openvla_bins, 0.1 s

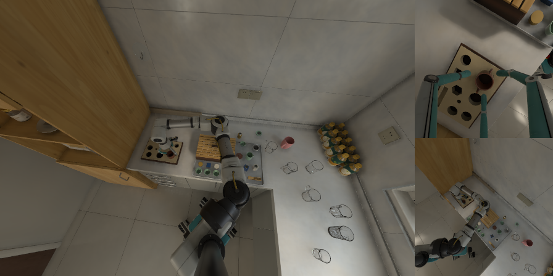R -279 100 1063, 2 40 91, -13 91 -40, 71, tips 0 -43 199, 36 21 199, -36 21 199. Base. Head -46 59. Camera 1072, 0 -51 -86

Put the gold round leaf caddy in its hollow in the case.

146 122 129 127 128 128 105 128 128 128 128 128 128 128 128 128 128 128 128 128 128
